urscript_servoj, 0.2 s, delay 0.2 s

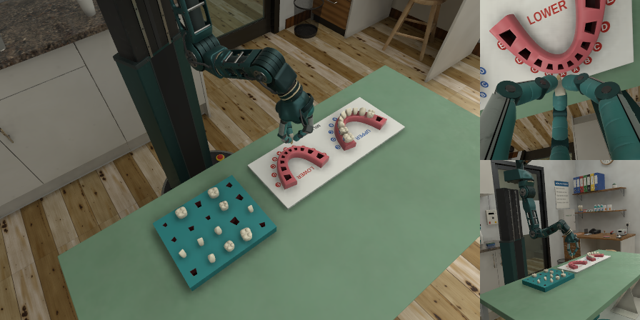R joints 11 3 110 19 -77 152, 447 -38 99, -1 0 -100, -95 -31 0, 8, tips 0 -12 152, 10 6 152, -11 6 152. Torso joints 806. Base. Camera 702 -605 776, -39 48 -78, 83 56 -7
servoj([0.1993, 0.0492, 1.9160, 0.3321, -1.3524, 2.6610])
rq_move(241)
set_thumb([0.000, -0.012, 0.152])
set_index([0.010, 0.006, 0.152])
set_middle([-0.011, 0.006, 0.152])
set_torso([0.806])
set_base([0.000, 0.000, 0.0000])

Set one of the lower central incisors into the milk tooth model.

servoj([0.2186, 0.0416, 1.8729, 0.3712, -1.3175, 2.5823])
rq_move(255)
set_thumb([0.000, -0.007, 0.149])
set_index([0.002, 0.001, 0.148])
set_middle([-0.004, 0.003, 0.148])
set_base([0.000, 0.000, -0.0002])
